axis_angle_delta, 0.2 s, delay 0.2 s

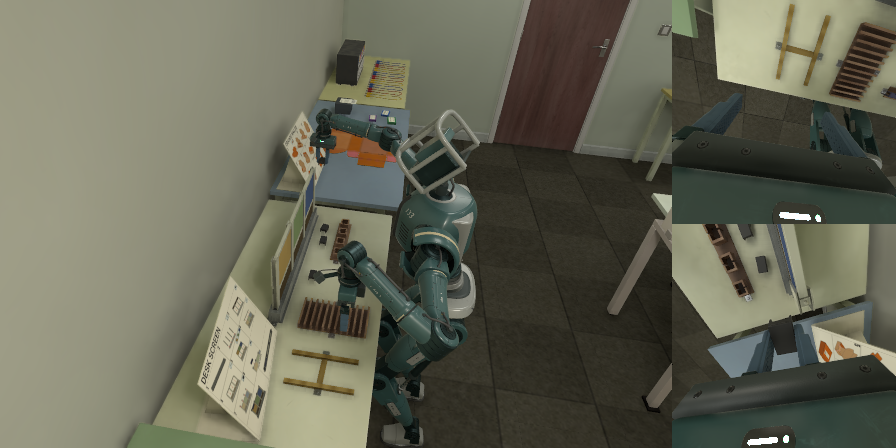R 520 -525 314, 0 0 -100, 100 -7 0, 28. L 269 420 353, 0 0 -100, 0 -100 0, 110. Base. Camera 192 1373 1342, 11 -81 -58, -98 -17 5

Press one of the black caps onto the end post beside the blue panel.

right position: 3.7 2.6 0.1; rotation: -0.01 -0.08 1.00 4.3; gripper: 0.0
left position: 0.0 0.0 0.0
